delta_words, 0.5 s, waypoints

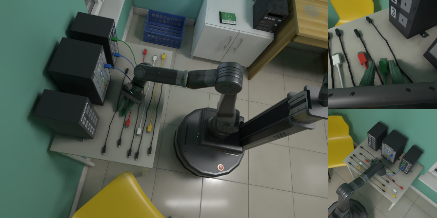R -91 946 354, -43 62 -65, -83 0 55, 30. Base. Camera 1754, 11 93 36, 99 -11 0

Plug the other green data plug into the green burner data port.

R down 10 near 1 tipaway 0 close 30 B500500500
